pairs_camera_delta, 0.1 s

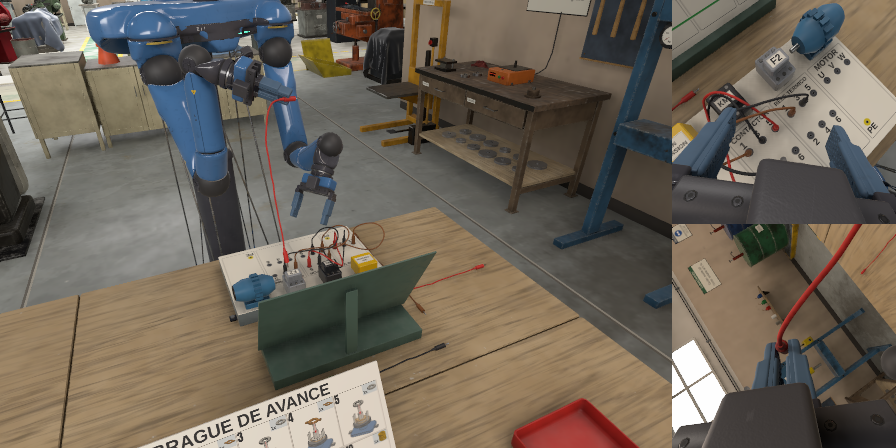R -120 -303 1015, 94 34 4, -25 60 76, 10. L -80 -21 1267, -28 96 -5, -88 -23 42, 94. Base. Camera 846, -2 -86 -51

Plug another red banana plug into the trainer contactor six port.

R: position x=+15 y=-21 z=+25 rotation rx=+1.7 ry=-5.7 rz=-2.2 grip=-10 | L: position x=+0 y=+0 z=+0 | base forward=+0 left=+0 turn_left=+0.0
